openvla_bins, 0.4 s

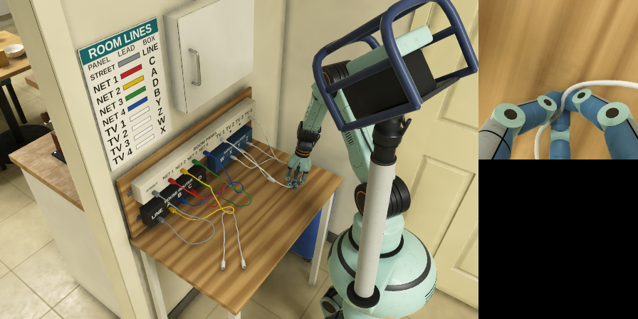R 226 106 1672, -14 85 51, -70 -45 56, 0, tips 0 -3 147, 6 6 148, -6 6 147. Base. Camera 1200, -1 -76 -64

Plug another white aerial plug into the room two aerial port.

142 128 148 133 127 123 10 128 128 128 128 128 128 128 128 128 128 128 128
